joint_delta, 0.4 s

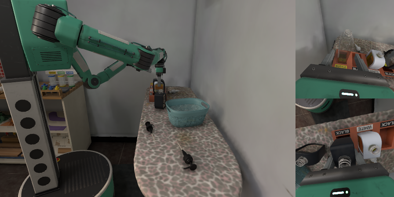R joints 68 6 -77 62 65 -88 79, 683 9 834, 0 0 -100, 44 90 0, 56. L joints 23 -6 23 93 35 -67 129, 736 283 876, 82 -39 -42, -43 -90 0, 67. Torso joints 650. Base. Camera 129 -1063 1170, 37 86 -35, 92 -40 -1

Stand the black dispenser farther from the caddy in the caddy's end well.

R493498498492495509496495 B500500500
